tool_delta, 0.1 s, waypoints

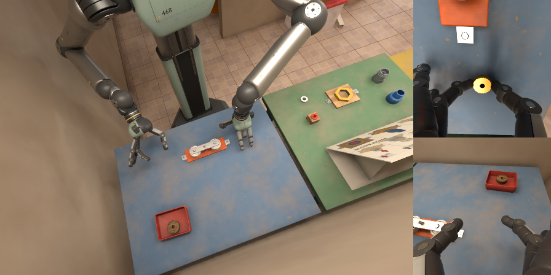R -284 756 276, 43 57 -70, -85 0 -53, 62, tips 0 -41 145, 23 102 129, 0 39 146, -23 99 132. L 61 883 412, 0 100 0, -29 0 96, 25, tips 0 22 145, 23 -86 142, 0 -20 146, -23 -80 144. Base. Camera 903, -10 91 40, 99 11 0

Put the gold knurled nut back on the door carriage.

R500500500500500500501t500499500i500500500m500500500r500504496 L500500490500500500486t500489496i500501500m500517494r500501501 B500500500
